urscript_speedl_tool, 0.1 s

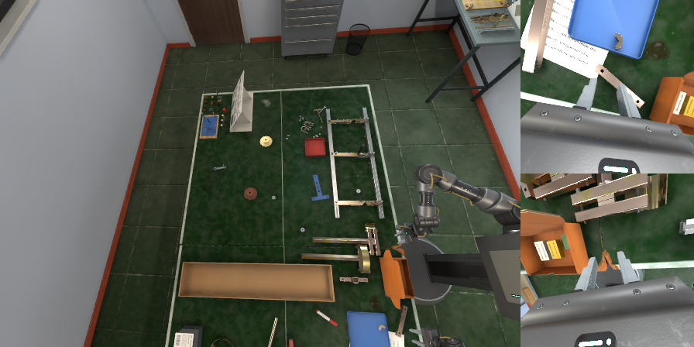R 699 1460 115, -21 95 -23, -4 23 97, 36. L 671 1472 -381, -40 92 -1, -4 -1 100, 37. Base. Camera 1584, -10 93 37, 99 10 0

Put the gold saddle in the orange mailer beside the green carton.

speedl(in_tool([0.000, 0.000, 0.000, 0.00, 0.00, 0.00]), a=5) # right
rq_move(171) # right
speedl(in_tool([0.194, 0.059, 0.085, 0.11, -0.45, -0.48]), a=5) # left
rq_move(175) # left
set_base([0.000, 0.000, 0.00])
